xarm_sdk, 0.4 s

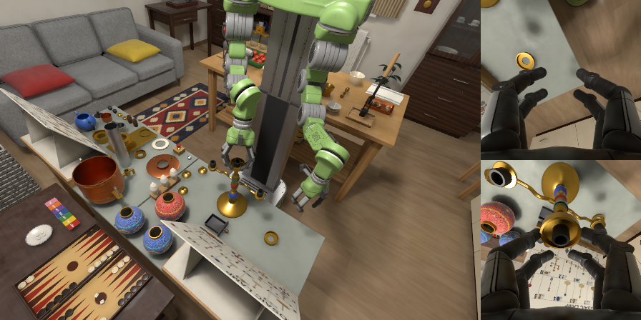R 502 125 287, 23 13 -96, -50 86 0, 53, tips 18 -34 147, 18 35 147, -18 19 144, -18 -19 144. L 414 390 183, 0 0 -100, -86 52 0, 42, tips 18 29 146, 18 -29 147, -18 -29 147, -18 29 147. Base. Camera 973 398 883, -60 -34 -72, -57 82 10
right.set_servo_cartesian([502.1, 125.3, 286.9, -180.0, 15.6, -149.8])
right.set_gripper_position(355)
right.move_thumb(18.5, -33.8, 146.9)
right.move_index(18.4, 34.8, 146.8)
right.move_middle(-18.4, 19.3, 143.7)
right.move_ring(-18.4, -19.3, 143.7)
left.set_servo_cartesian([413.5, 390.4, 183.0, -179.8, -0.1, -121.2])
left.set_gripper_position(281)
left.move_thumb(18.4, 29.2, 146.3)
left.move_index(18.4, -28.6, 146.5)
left.move_middle(-18.4, -28.6, 146.5)
left.move_ring(-18.4, 28.6, 146.5)
base.move(0.0, 0.0, 0.0)

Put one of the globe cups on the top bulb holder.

right.set_servo_cartesian([502.3, 125.4, 283.3, -180.0, 15.6, -149.8])
right.set_gripper_position(252)
right.move_thumb(18.5, -19.8, 143.8)
right.move_index(18.4, 14.9, 142.6)
right.move_middle(-18.4, 15.7, 143.1)
right.move_ring(-18.4, -15.8, 143.1)
left.set_servo_cartesian([413.6, 390.5, 183.0, -179.8, -0.2, -121.2])
left.set_gripper_position(283)
left.move_thumb(18.4, 29.4, 146.4)
left.move_index(18.4, -28.9, 146.6)
left.move_middle(-18.4, -28.9, 146.6)
left.move_ring(-18.4, 28.9, 146.6)
